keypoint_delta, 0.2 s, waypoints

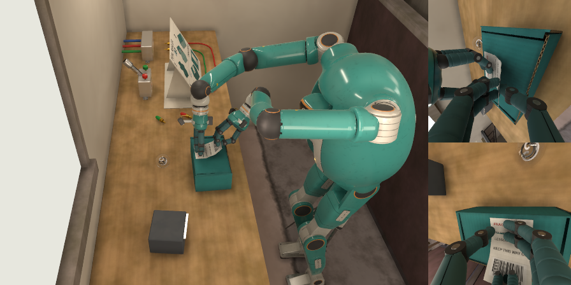R -30 1024 1111, 0 94 -35, -12 35 93, 13, tips 0 -16 146, 12 14 146, -12 14 146. L 43 1006 1135, -64 68 -36, 70 71 9, 0, tips 0 6 145, 12 -7 147, -12 -7 146. Base. Camera 1129, 2 66 75, 100 -2 0

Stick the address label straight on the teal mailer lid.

R500502500501499496500502504t500501499i500501500m500501500 L500500500t500491496i500508497m500507497 B500500500
